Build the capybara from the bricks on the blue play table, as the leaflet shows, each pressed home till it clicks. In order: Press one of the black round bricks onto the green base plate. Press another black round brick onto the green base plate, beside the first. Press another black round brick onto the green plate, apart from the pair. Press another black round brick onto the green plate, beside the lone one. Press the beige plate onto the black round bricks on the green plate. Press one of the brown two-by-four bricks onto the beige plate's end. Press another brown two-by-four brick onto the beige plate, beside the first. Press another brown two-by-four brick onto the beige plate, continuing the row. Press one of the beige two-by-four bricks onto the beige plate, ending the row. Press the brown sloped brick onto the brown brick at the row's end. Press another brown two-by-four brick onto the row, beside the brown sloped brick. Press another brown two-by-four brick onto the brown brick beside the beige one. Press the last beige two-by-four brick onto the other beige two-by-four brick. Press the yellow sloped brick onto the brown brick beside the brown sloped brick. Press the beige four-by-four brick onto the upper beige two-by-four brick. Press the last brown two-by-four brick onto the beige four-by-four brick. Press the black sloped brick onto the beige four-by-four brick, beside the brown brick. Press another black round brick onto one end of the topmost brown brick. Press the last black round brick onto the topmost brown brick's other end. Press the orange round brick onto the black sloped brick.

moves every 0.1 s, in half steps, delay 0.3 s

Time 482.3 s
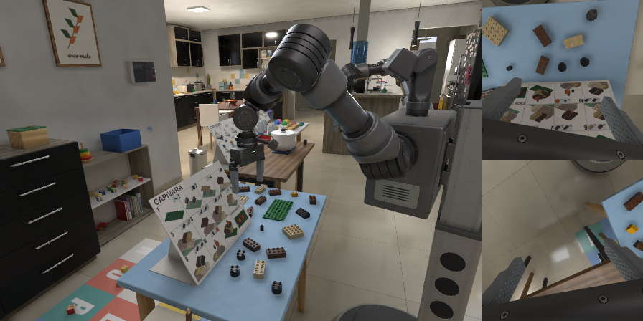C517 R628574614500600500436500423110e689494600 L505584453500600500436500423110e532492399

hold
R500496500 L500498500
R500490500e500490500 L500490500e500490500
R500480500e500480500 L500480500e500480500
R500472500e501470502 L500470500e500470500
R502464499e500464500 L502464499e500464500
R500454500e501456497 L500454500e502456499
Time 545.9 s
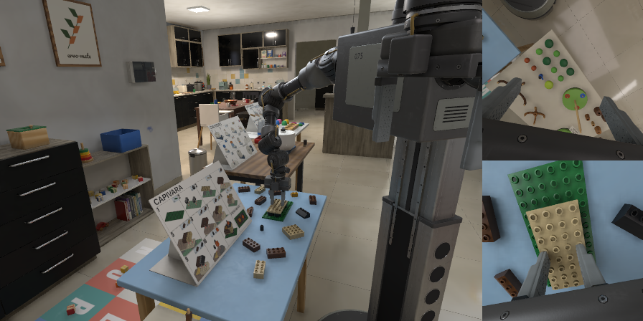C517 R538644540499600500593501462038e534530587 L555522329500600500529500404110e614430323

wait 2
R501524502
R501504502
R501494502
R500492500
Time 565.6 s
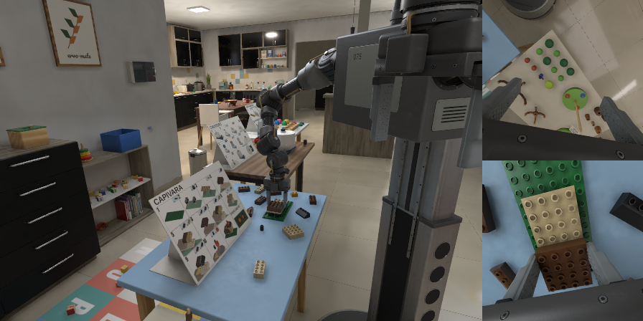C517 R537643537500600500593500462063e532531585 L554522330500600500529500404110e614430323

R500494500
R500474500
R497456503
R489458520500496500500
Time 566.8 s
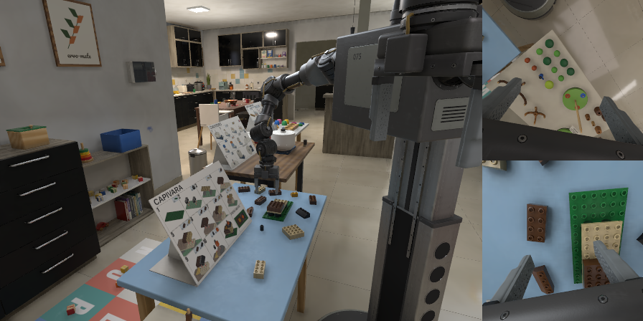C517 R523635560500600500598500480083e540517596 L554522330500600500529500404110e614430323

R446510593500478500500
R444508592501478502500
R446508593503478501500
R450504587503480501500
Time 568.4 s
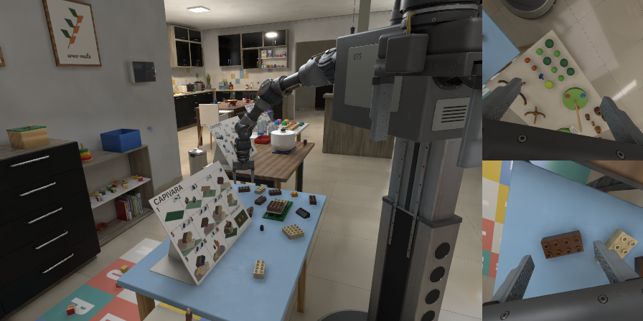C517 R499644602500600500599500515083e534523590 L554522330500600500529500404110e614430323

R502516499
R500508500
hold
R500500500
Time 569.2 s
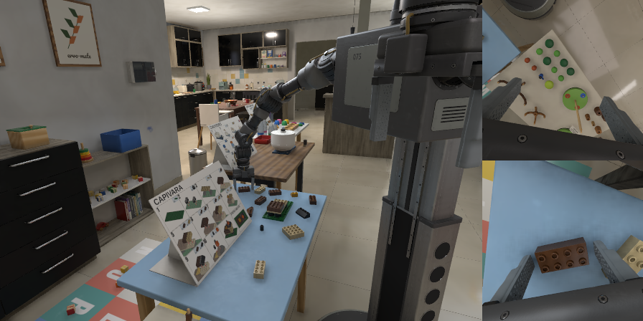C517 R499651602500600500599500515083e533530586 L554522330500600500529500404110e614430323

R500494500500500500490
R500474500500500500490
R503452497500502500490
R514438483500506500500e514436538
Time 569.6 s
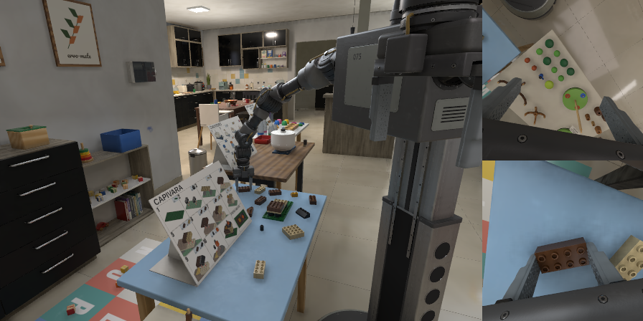C517 R499651602500600500599500515062e533530586 L554522330500600500529500404110e614430323

R526434465500510500500
R542434445499514498500
R552436430499518498500
R559450420499522498500
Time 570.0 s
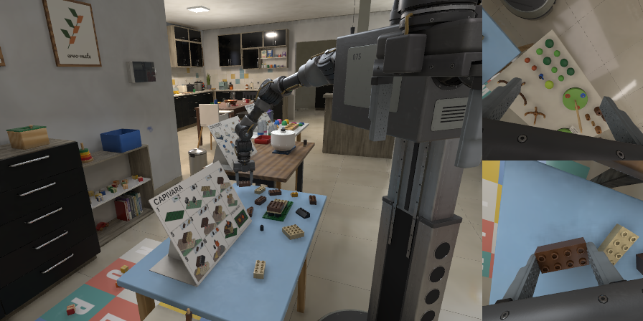C517 R501639598500600501599500511062e537517594 L554522330500600500529500404110e614430323

R563464414498524501500
R566488411498524501500
R566510411499524498500
R567518408499524498500
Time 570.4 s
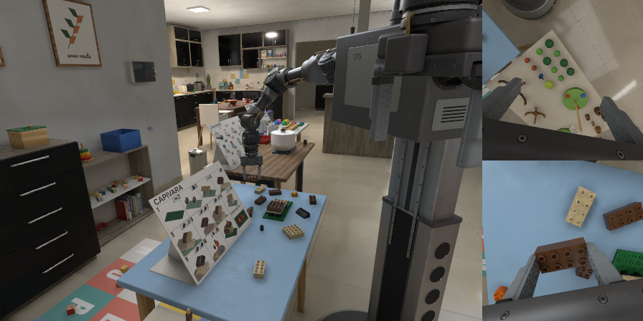C517 R511629584500600501600500498062e543510600 L554522330500600500529500404110e614430323

R565516409499524498500
R567512408497524499500
R566510411497524499500e472534475
R555508426500520500500
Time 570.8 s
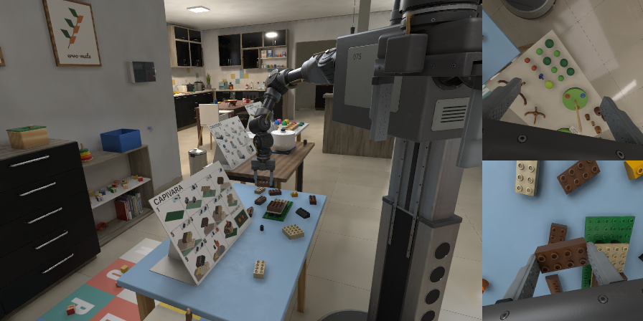C517 R527630562500600501598500478062e543513599 L554522330500600500529500404110e614430323

R541508443500516500500
R525518467
R510528487
R502522499
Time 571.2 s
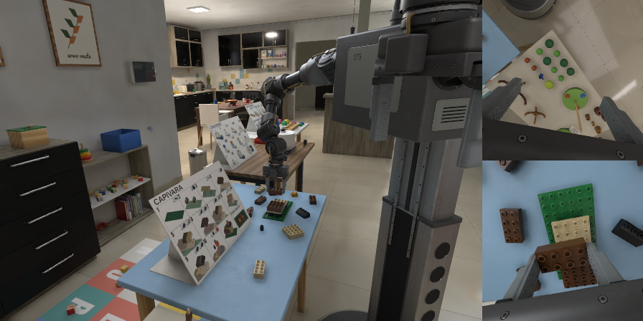C517 R539632546500600500593500464062e538520594 L554522330500600500529500404110e614430323

R501508502500502500500
hold
hold
R499510498500498500500
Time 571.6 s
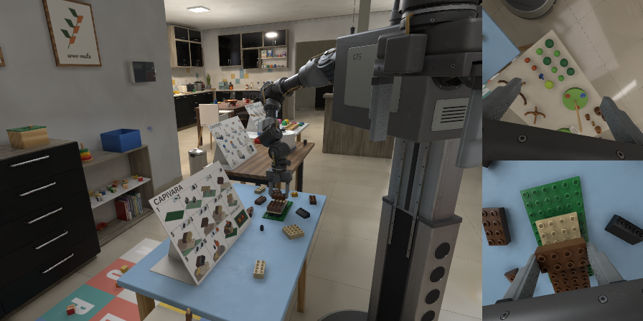C517 R540636545500600500593500462062e537523592 L554522330500600500529500404110e614430323

R498522496
R498526496
R497522497
R499516498
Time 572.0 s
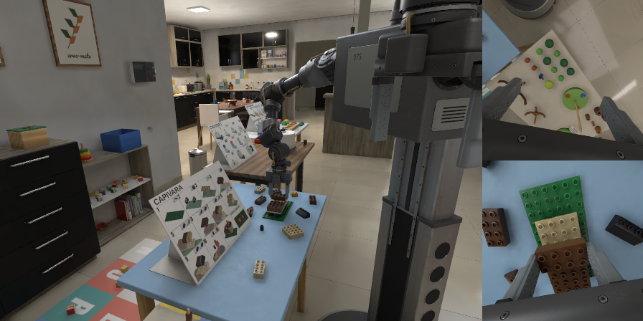C517 R540639544500600500593500463062e536525591 L554522330500600500529500404110e614430323

R500510500
R502510499
R500512500
R500516500
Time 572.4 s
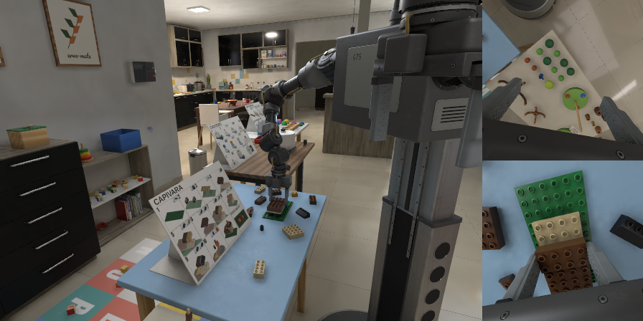C517 R539642544500600500593500463062e536527590 L554522330500600500529500404110e614430323

R500520500
R500524500
R500522500
hold
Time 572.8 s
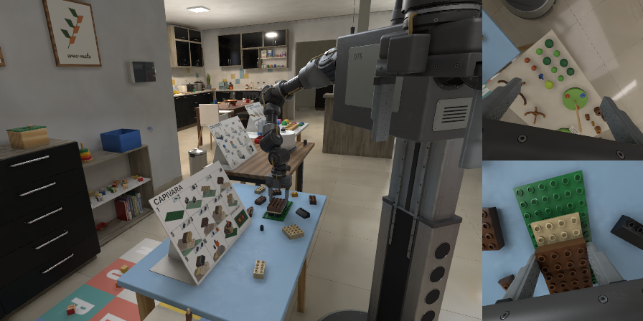C517 R539643544500600500593500463062e536528589 L554522329500600500529500404110e614430323

hold
R500512500
R500504500
R500502500
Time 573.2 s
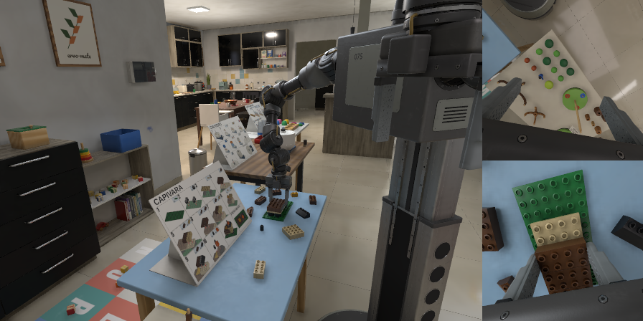C517 R539643544500600500593500463062e536528589 L555522329500600500529500404110e614430323

hold
hold
hold
R500502500500500500512
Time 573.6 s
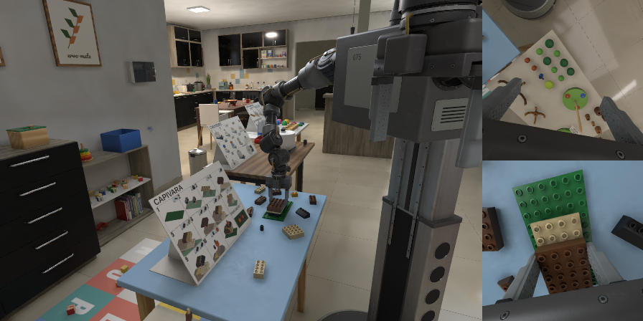C517 R539643544500600500593500463062e536528589 L554522330500600500529500404110e614431323

hold
hold
hold
R502496499
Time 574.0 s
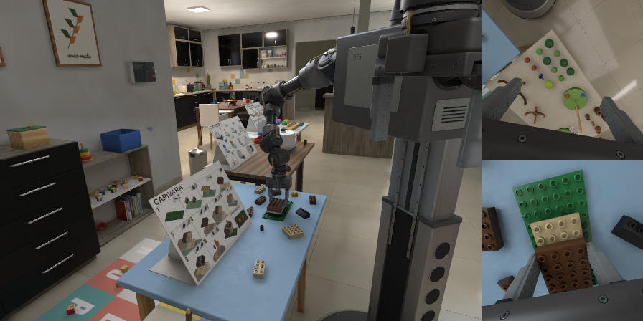C517 R539643544500600500593500463066e536528589 L554522330500600500529500404110e614430323

R502476499
R498456496500498500500
R493458479500490500500
R485472456500478500509
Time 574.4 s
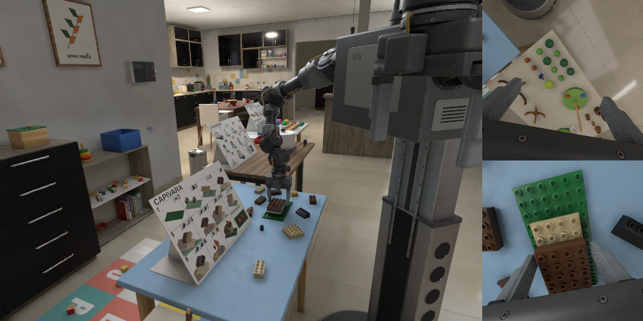C517 R539642544500600500593500463074e536527590 L554522330500600500529500404110e614430323

R479488426500464500500e447522449
R475498406500456500500e432534423
R473502396500452500500
R475502396502450499500
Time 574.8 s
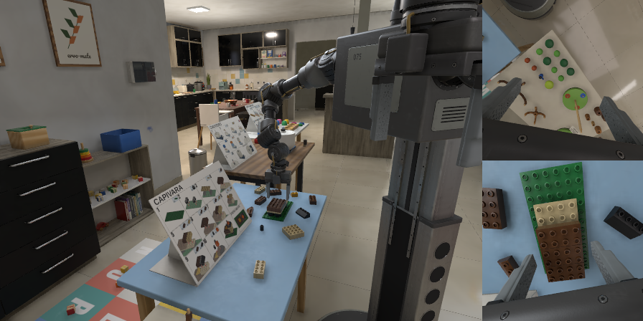C517 R537635535500600500597500477083e531527586 L554521330500600500529500404110e614430323

R475500396502448499500
R475500396500448500500
R477502397500450500500
R476502395500450500500e454514387
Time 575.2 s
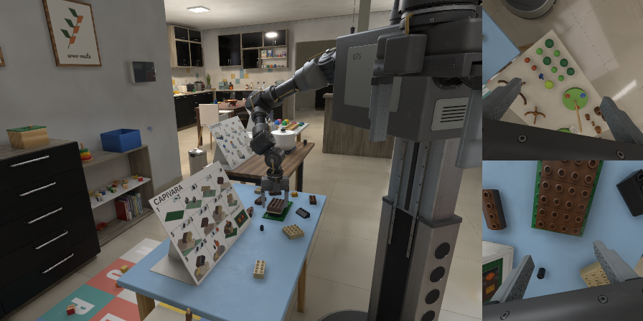C517 R531635513500600500599500514083e516534566 L554522330500600500529500404110e614430323

R475502396500450500500e459506385
R475504397500450500500
R477506397500450500500
R477506397500450500500
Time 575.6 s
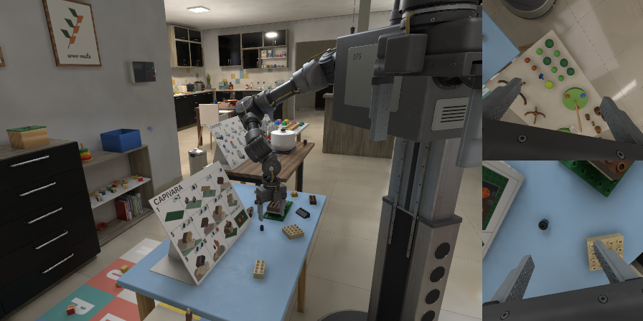C517 R525636491500600500587500549083e506538543 L554522330500600500529500404110e614430323

R477506397500450500500
R476506395500450500500
R475504396499450503500
R475502397498450501500e503484396
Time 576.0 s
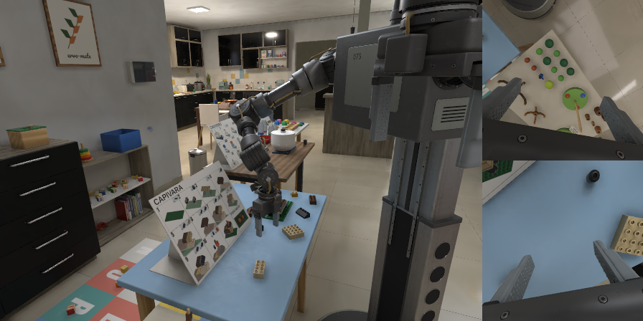C517 R520637469501600500563499578083e503539520 L554522330500600500529500404110e614430323

R479498407500454500500
R482498418500460500500
R488506442498472501500
R490514467498484501500
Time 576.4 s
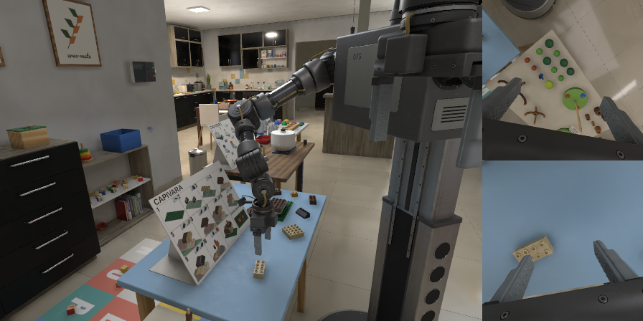C517 R515638448500600500531499595083e503536498 L554522330500600500529500404110e614430323

R494512487
hold
R501500502
hold
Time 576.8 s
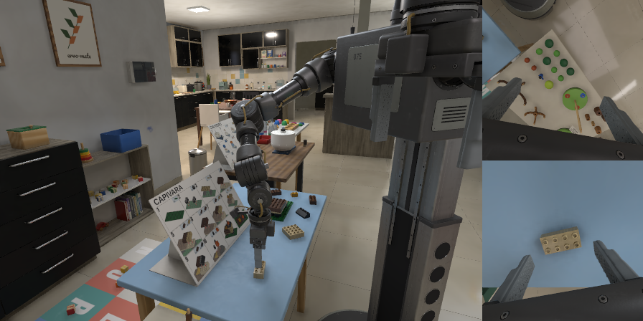C517 R513640439500600500517500599083e506536489 L554522330500600500529500404110e614430323

R500504500
R498522501
R498540501
R500544500
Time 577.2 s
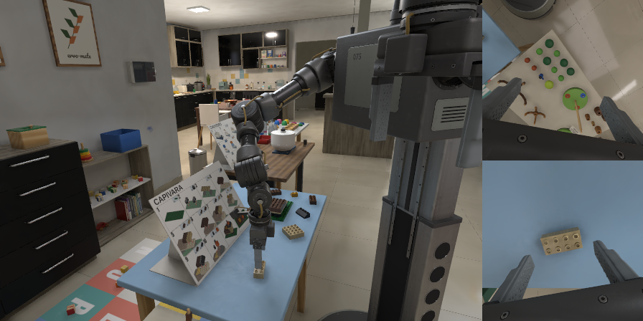C517 R513640439500600500518500598083e506536489 L554522330500600500529500404110e614430323

R499538498
R500530500501500502500
R498518501
R500508500
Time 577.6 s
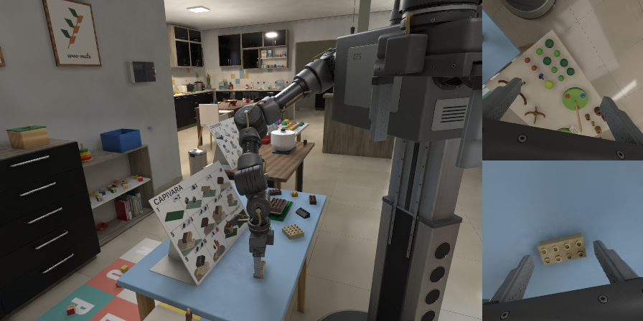C517 R513649439501600500518500598083e510541487 L554522330500600500529500404110e614430323

hold
hold
R500500500500500500460
R500500500500500500460
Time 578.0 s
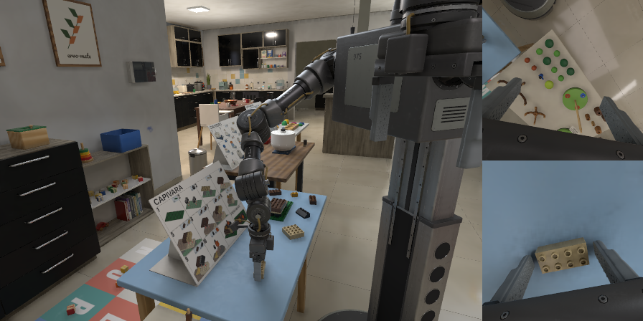C517 R512651439500600500518500598083e511543486 L554522330500600500529500404110e614430323

R500500500500500500460
hold
R501500502500500500460
R501498502500500500490
R500494500500500500490
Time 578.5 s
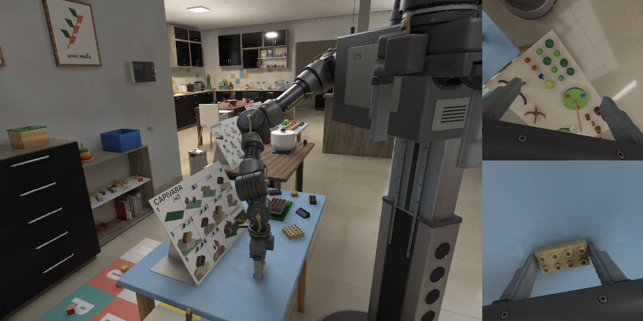C517 R512651439500600500518500598063e511543486 L554522330500600500529500404110e614430323

R500474500500500500490
R502454504500498500500
R504440520500492500500
R509438542500486500500
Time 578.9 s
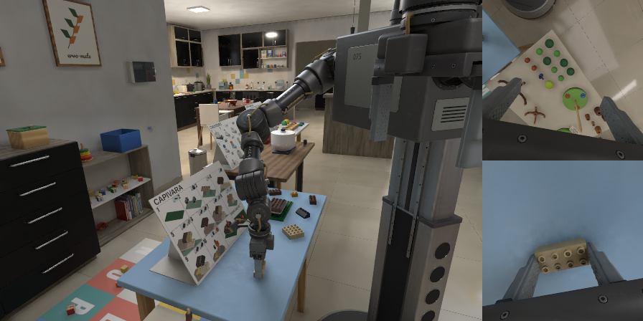C517 R513649439500600500518500598062e510542487 L554522330500600500529500404110e614430323

R515438565499478498500e459452561
R521440585499472498500
R525446598502468499500
R526458602502466499500
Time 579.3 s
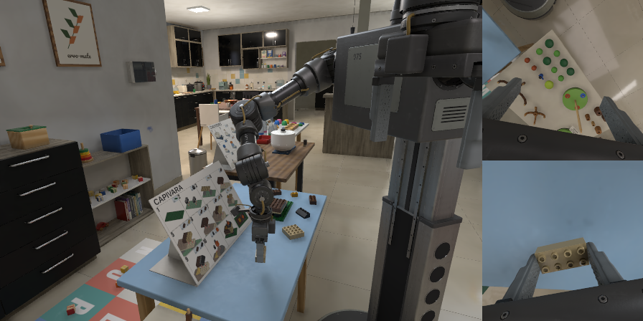C517 R514636447499600500508500600062e502533497 L554522330500600500529500404110e614430323

R528476606502464499500
R529492607501462497500
R530506609501462497500
R528514610500464500500
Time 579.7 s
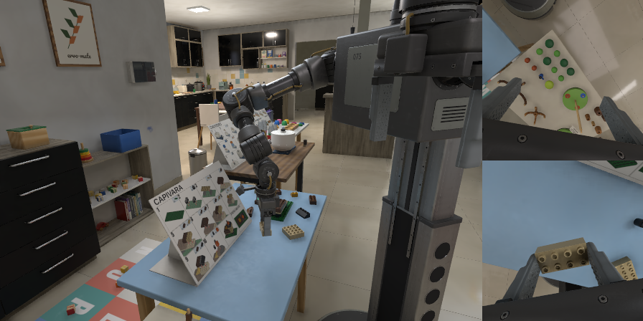C517 R520627468499600500483500599062e497526515 L554522330500600500529500404110e614430323

R528518610500464500500
R529516607500464500500e530512615
R530510609500462500500e539506620
R529504612500462500500e547496624
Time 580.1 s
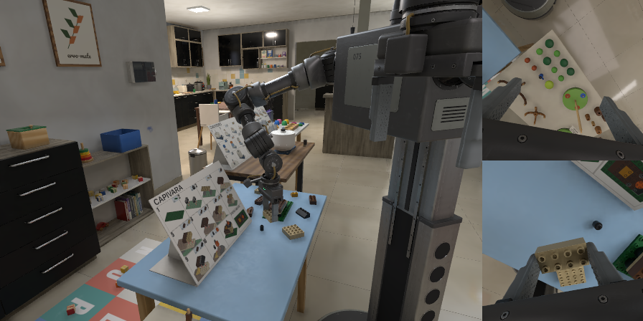C517 R526629491500600500457500590062e499526536 L554522330500600500529500404110e614430323

R527500608500464500500e562494628
R528500610500462500500e573488630
R528504610500462500500
R529506607500462500500
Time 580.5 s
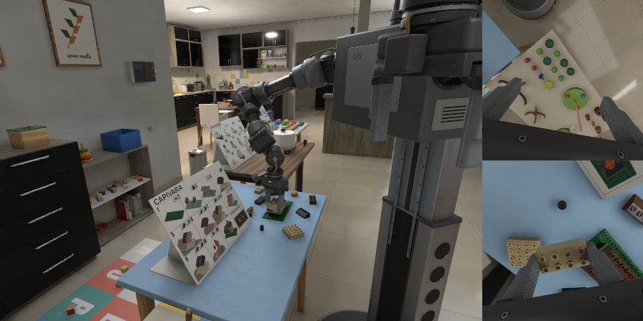C517 R532630514500600500434500575062e510526562 L554522330500600500529500404110e614430323

R528506606500462500500e591472605
R527504604500464500500
R522504591500468500500
R517508571498474501500
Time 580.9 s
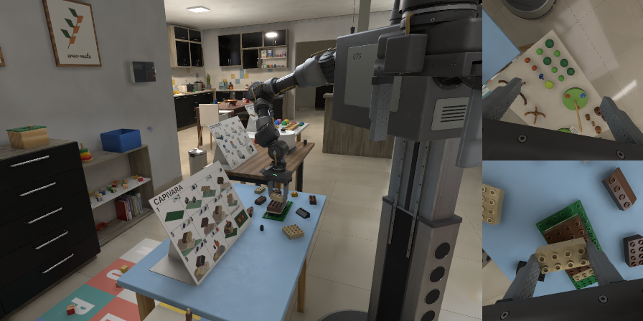C517 R538631534500600500418500557062e522523580 L554522330500600500529500404110e614430323

R511520541500486500500
R503528516500494500500
R501520502
hold
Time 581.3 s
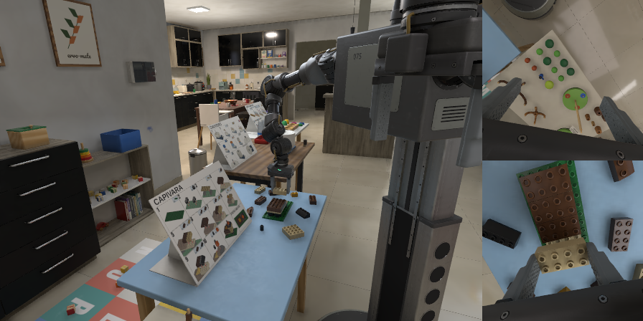C517 R543634552500600500408500538062e539516596 L554522330500600500529500404110e614430323

hold
hold
R499512498
R498522494
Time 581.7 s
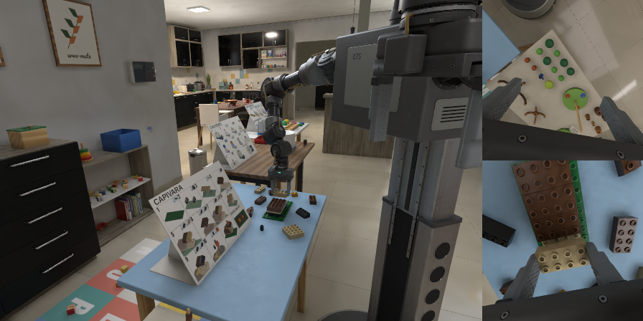C517 R543636552500600500407500538062e538518595 L554522330500600500529500404110e614430323

R498524494
R498520494
R499516498
R500512500
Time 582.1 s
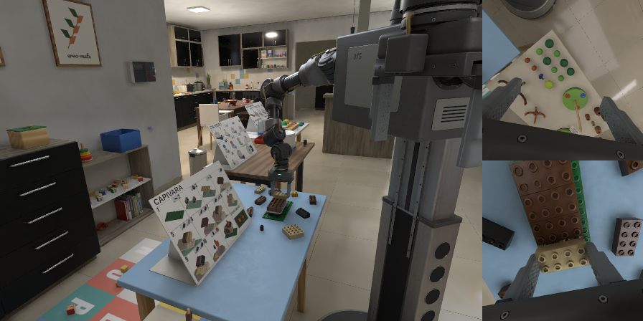C517 R542640551500600500407500538062e537521593 L554522330500600500529500404110e614430323

R501512502
R500514500
R500518500
R500520500
